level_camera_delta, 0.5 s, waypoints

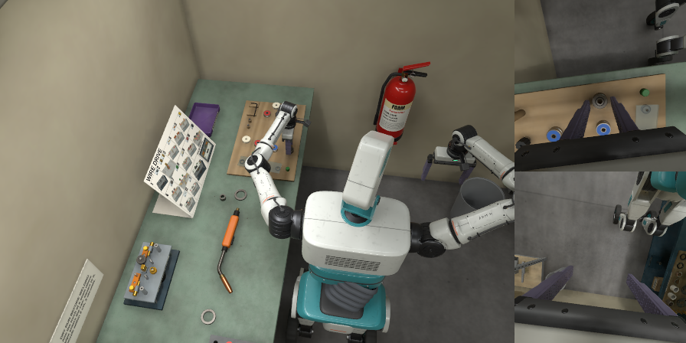R 618 1381 902, 0 100 0, -98 0 18, 128. L 39 1560 1230, 0 100 -1, -17 -1 -99, 49. Base. Camera 1600, -6 82 57, 100 7 0

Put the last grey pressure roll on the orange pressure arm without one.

L500513501500500500460 B500500500
